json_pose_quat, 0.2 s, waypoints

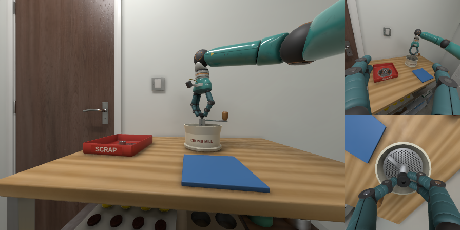R 576 -366 149, 0 -1 -100, 99 12 0, 19, tips 0 -18 145, 12 18 146, -12 19 146. L 440 180 318, 48 -87 -7, -87 -49 8, 126, tips 0 75 145, 12 -74 147, -12 -74 147. Base. Head -25 0. Camera 178 -38 141, 91 -42 0, -42 -91 0
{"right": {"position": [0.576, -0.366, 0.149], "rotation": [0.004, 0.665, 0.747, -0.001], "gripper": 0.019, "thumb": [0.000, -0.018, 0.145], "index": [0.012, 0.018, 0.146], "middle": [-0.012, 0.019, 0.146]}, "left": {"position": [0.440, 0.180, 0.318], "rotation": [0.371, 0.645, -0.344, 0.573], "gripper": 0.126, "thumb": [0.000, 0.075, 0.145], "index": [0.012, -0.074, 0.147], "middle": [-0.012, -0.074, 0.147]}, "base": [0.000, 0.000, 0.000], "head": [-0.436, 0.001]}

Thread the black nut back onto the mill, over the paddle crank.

{"right": {"position": [0.576, -0.366, 0.148], "rotation": [0.001, 0.719, 0.695, -0.002], "gripper": 0.005, "thumb": [0.000, 0.005, 0.134], "index": [0.012, -0.002, 0.138], "middle": [-0.012, 0.001, 0.139]}, "left": {"position": [0.440, 0.179, 0.318]}, "head": [-0.436, 0.000]}
